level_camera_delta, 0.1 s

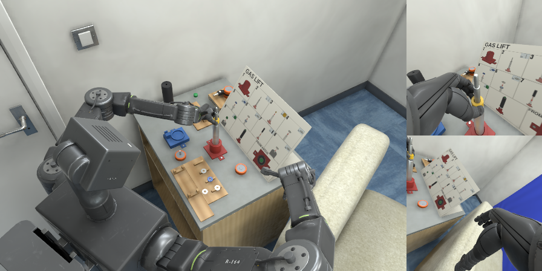R 260 819 494, 0 100 0, 56 0 83, 81, tips 13 -10 103, 18 89 104, 3 90 105, -11 90 102, -24 88 86. L 41 923 859, 59 81 1, 1 0 -100, 19, tips 13 -24 104, 20 -56 105, 6 -56 105, -8 -36 47, -18 -35 43. Base. Camera 1865, -1 77 64, 100 1 0

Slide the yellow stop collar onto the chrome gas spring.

R500500500500500500500 L500507500501500500485t501489497i499505498m500505498r500501501l500500500 B500500500
